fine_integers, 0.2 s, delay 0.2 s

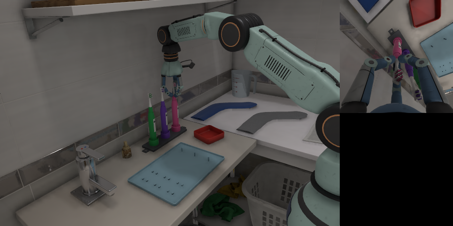R 644 -140 189, 2 -4 -100, -42 91 -4, 6, tips 0 -11 145, 11 7 145, -8 6 144. Base. Camera -75 696 573, 61 -69 -39, -76 -65 -6
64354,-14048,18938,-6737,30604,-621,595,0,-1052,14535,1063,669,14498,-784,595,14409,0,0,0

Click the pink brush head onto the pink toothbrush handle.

64371,-14044,19167,-2271,31351,-520,0,200,160,13830,-537,-331,13498,194,-111,13719,-14,10,0
